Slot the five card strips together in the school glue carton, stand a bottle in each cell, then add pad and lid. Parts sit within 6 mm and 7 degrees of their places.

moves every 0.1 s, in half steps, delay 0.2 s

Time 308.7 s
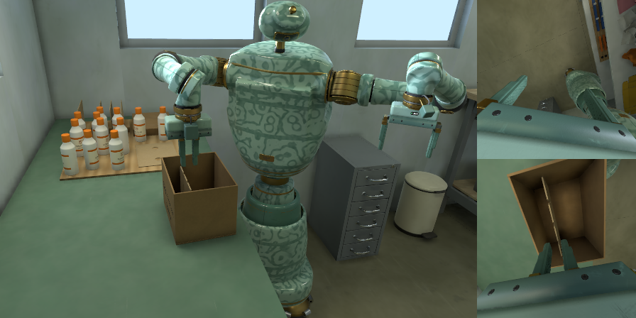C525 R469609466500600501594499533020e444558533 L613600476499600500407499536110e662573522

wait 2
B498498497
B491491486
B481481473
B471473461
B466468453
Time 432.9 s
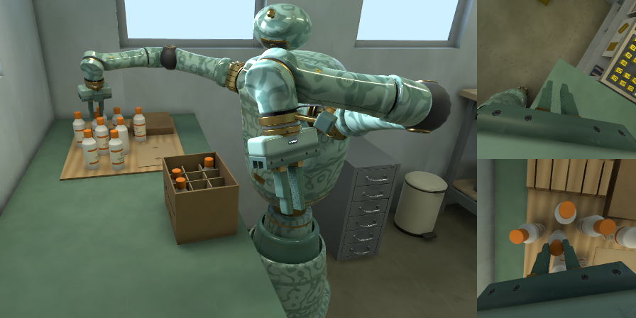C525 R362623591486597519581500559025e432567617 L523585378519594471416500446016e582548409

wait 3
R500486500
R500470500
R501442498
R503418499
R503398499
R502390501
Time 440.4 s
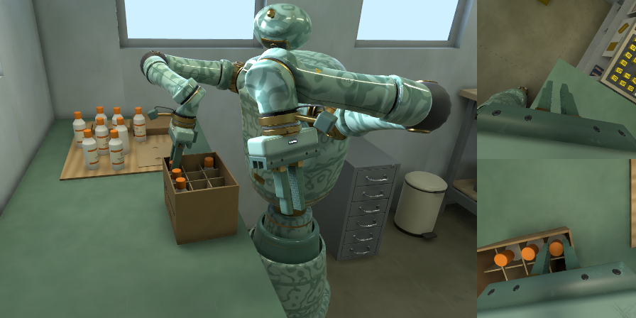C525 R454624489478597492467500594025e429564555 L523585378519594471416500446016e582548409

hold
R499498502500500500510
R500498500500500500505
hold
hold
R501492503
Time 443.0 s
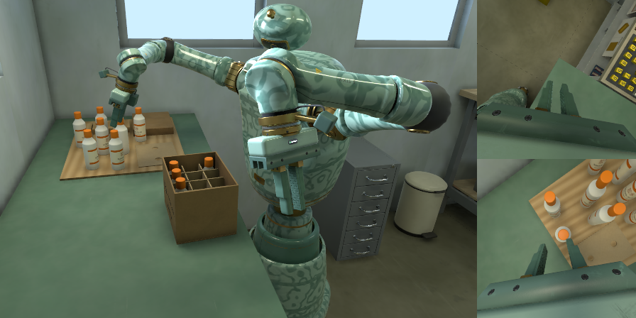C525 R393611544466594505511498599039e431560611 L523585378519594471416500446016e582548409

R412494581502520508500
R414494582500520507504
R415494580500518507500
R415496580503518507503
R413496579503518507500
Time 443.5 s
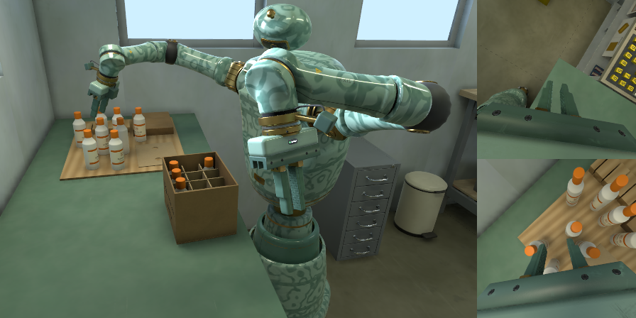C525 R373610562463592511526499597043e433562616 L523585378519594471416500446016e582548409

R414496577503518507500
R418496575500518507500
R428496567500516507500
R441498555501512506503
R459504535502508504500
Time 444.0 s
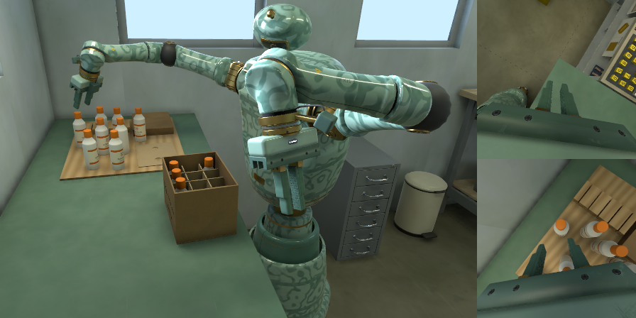C525 R351609583461590518541500591044e432564615 L522585378519594471416500446016e582548409

R478516519502504504500
R489524505
R496522502
R500516500
R503508499
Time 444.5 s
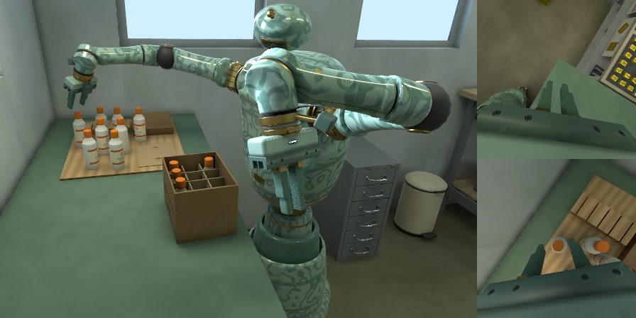C525 R343613589460589521546500589047e430566611 L523585378519594471416500446016e582548409

R500504500
hold
hold
R503498499
hold
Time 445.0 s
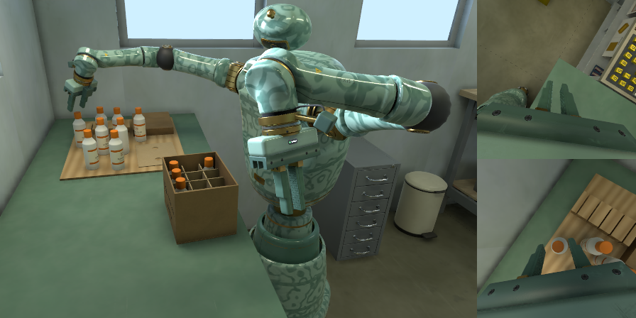C525 R343615589460589521546500589047e430567611 L522585378519594471416500446016e582548409

hold
R501508503
R501518503
R502528501
R500530500
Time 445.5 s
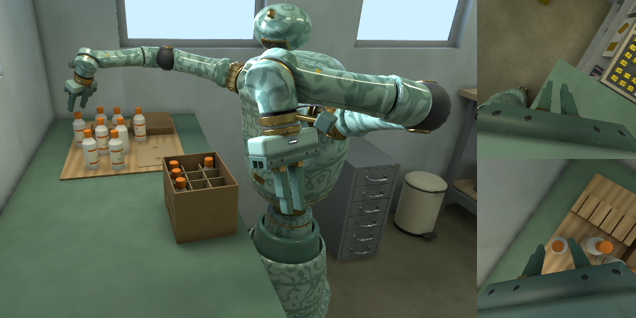C525 R343616589460589521546500589047e430567612 L523585378519594471416500446016e582548409

R500526500
R500518500498500499500
hold
hold
hold
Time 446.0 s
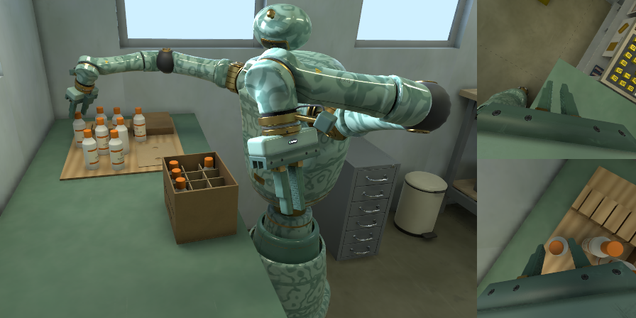C525 R343623589460589521546500589047e430570612 L522585378519594471416500446016e582548409

R502498501500500500460
R502498501500500500460
R502500501500500500462
hold
hold
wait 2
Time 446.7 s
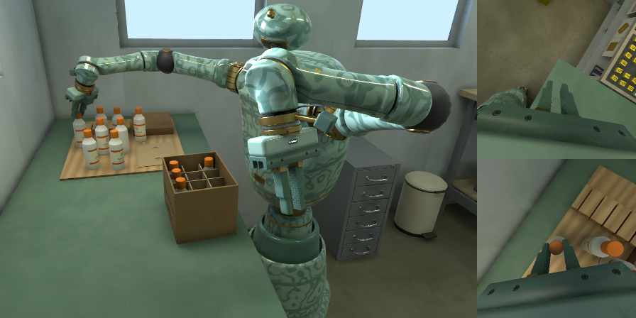C525 R343623589460589521546500589025e430570612 L523585378519594471416500446016e582548409

R502486501
R502468501
R500438500
R501412498
R503394499
R503386499
R508392491500498500500
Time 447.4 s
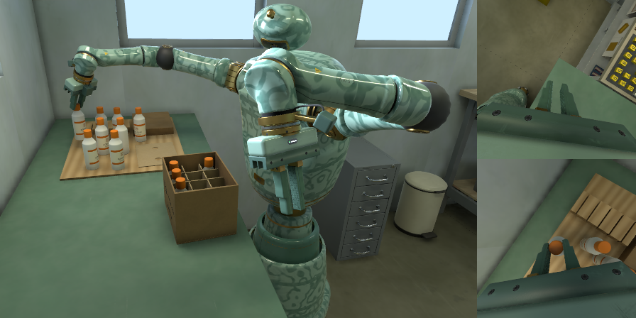C525 R343609589460590520545500589025e430563610 L522585378519594471416500446016e582548409

R521402476499494502500
R540424455501488503500
R558442435502482501500
R570462422500478500500
R574472415498478499500
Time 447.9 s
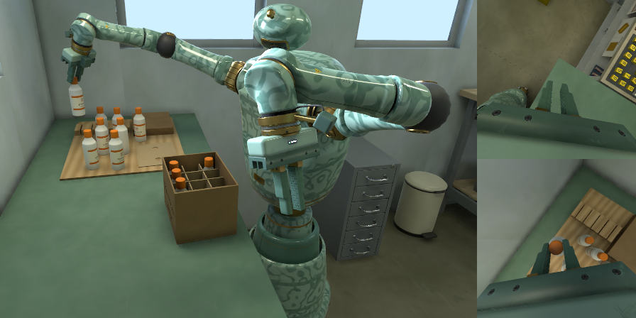C525 R348586584459589518541500591025e432554609 L522585378519594471416500446016e582548409

R578482413499476497500
R579488411501476498500
R580492409500476500500
R580496407498474499500
R580500409498474499500
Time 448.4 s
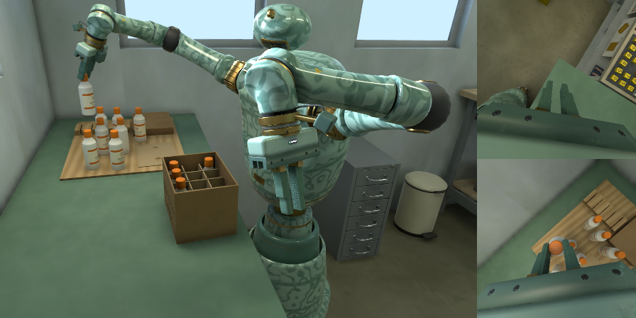C525 R369579560456589510520500598025e435549611 L522585378519594471416500446016e582548409

R580502409500474500500
R580502409500474500500
R580500409498476499500e490492462
R581500408498476499500e486496452
R581500408500474500500e490490447
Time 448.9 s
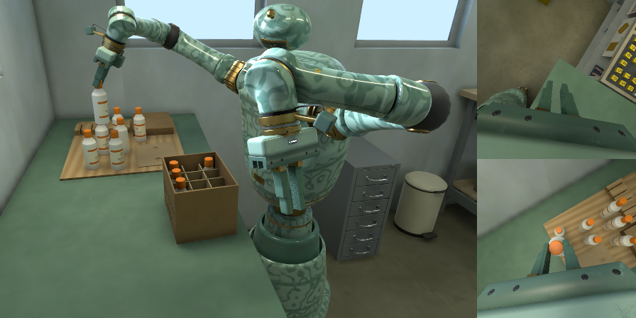C525 R387579539454589500500500600025e434546607 L522585378519594471416500446016e582548409

R580502409501474498500
R583502409498474499500
R583502409498474499500
R583500409498474499500
R581500408500474500500
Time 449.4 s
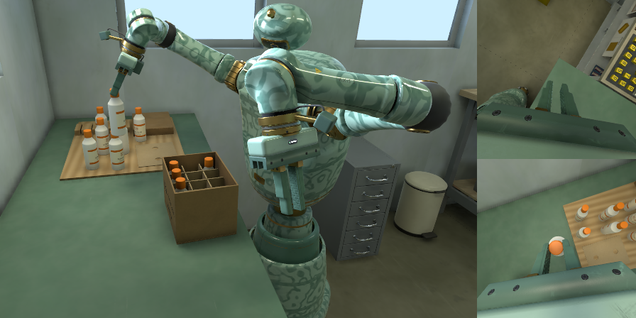C525 R408579516456589490478500598025e432543593 L522585378519594471416500446016e582548409

R580502409500474500500
R583500409498474499500
R585500410498474499500e513500417
R583500409498474499500
R582500411498476499500
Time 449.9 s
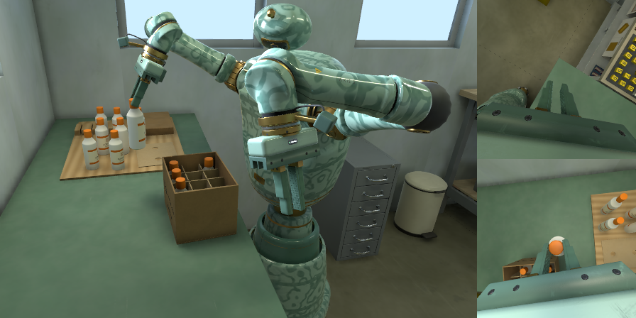C525 R429579493460589481457499590025e434540573 L522585378519594471416500446016e582548409

R583500409498474499500
R585500410499474502500
R582500411499474502500
R580500414498476499500e543510423
R569500426498480499500e538516434
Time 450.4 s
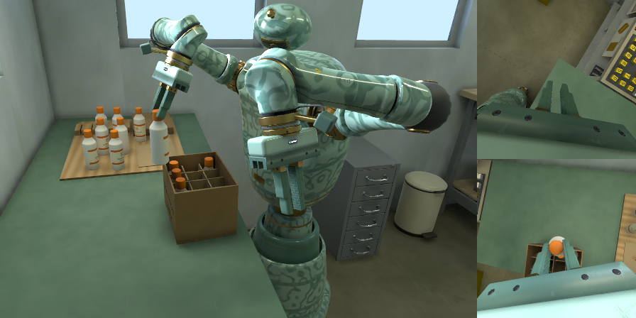C525 R452580467465589472436499577025e444538546 L523585378519594471416500446016e582548409

R556502442498482499500e534510450
R540508459498488499500e523510465
R524514475497492501500
R509516490
R504514498
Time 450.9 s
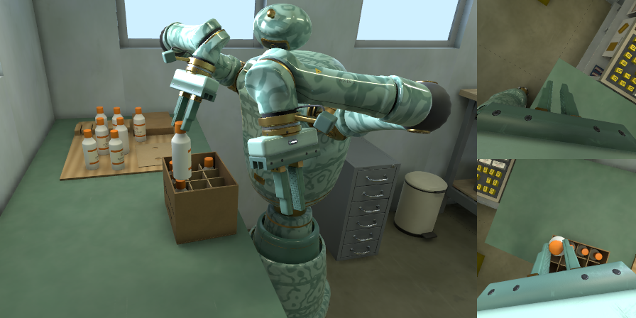C525 R466580452470590467425500567025e451541535 L523585378519594471416500446016e582548409

R502508501
R502504501
hold
hold
hold
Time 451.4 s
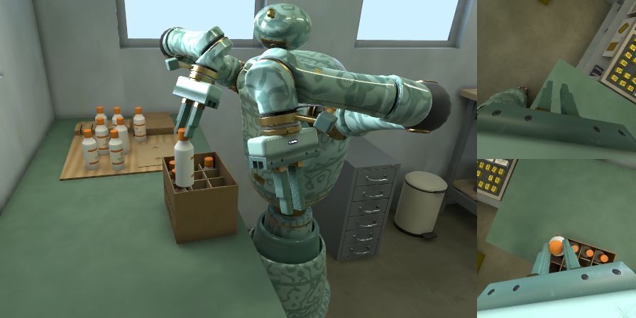C525 R467584451471589466424500565025e451543534 L523585378519594471416500446016e582548409

R498508503501500498500
R498518503
R498524503
R499526502
R500530500
R500532500
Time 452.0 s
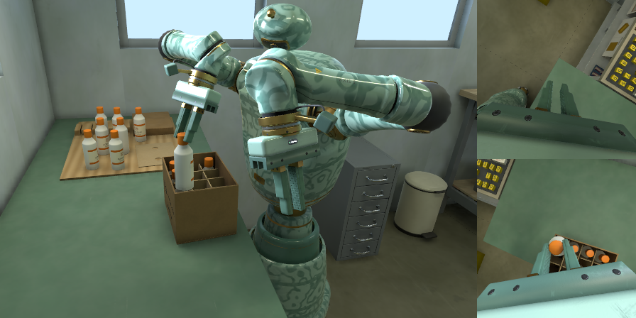C525 R467587451471590466424501566025e449545534 L522585378519594471416500446016e582548409

R500528500
R500522500
R502520501
R502524501
R502538501
